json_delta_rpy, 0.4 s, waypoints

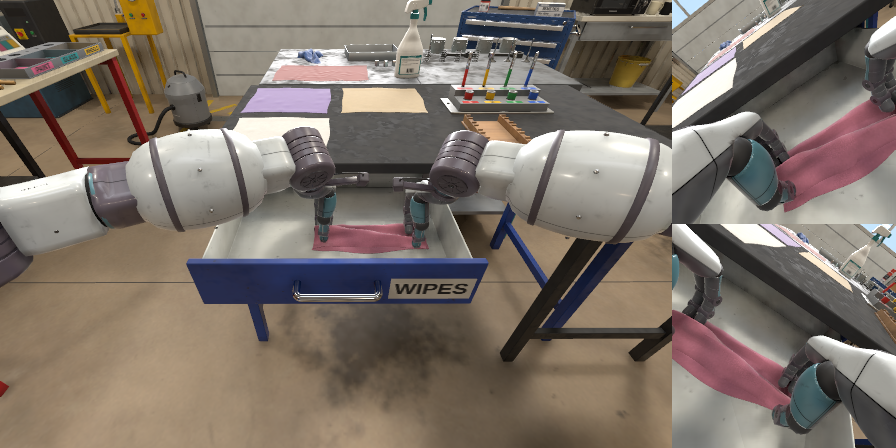R 811 -184 747, -11 0 -99, 99 -1 -11, 30, tips 21 33 153, 30 83 155, 6 83 155. L 831 28 746, -11 0 -99, -99 1 11, 31, tips 21 -32 153, 30 -84 154, 6 -83 155. Base. Head 0 40. Camera 264 0 1236, 77 0 -64, 0 -100 0

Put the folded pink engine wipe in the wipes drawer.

{"right": {"position": {"x": -0.7, "y": 0.0, "z": 69.7}, "rotation": {"roll": 0.6, "pitch": -4.4, "yaw": 0.0}, "thumb": {"thumb_x": 0.0, "thumb_y": -0.2, "thumb_z": 0.1}, "index": {"index_x": 0.0, "index_y": -0.1, "index_z": 0.0}, "middle": {"middle_x": 0.0, "middle_y": -0.1, "middle_z": 0.0}}, "left": {"position": {"x": -0.3, "y": 1.1, "z": 69.6}, "rotation": {"roll": 0.4, "pitch": -4.1, "yaw": 0.4}, "thumb": {"thumb_x": 0.0, "thumb_y": -0.1, "thumb_z": 0.0}, "index": {"index_x": -0.1, "index_y": -0.1, "index_z": 0.0}, "middle": {"middle_x": 0.1, "middle_y": 0.1, "middle_z": 0.2}}, "base": {"forward": 0.1, "left": -0.1, "turn_left": 0.0}, "head": {"pan": -0.1, "tilt": 0.0}}
